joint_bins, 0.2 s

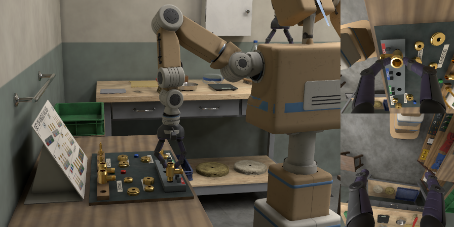R joints 156 -13 -146 64 -62 86 63, 393 -114 452, 0 0 -100, 0 100 0, 126, tips 0 -74 146, 0 74 147. L joints -21 130 -96 134 27 -2 -14, -4 535 101, 0 0 -100, 16 99 0, 23, tips 0 19 145, 0 -20 146. Torso joints 516. Base. Camera -1324 960 609, 93 -30 -23, -30 -95 1

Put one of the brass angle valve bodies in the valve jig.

128 128 128 128 128 128 128 255 128 128 128 128 128 128 128 124 130 127 127 125 128 16 128 128 128 128 128 128 128 128 128 128
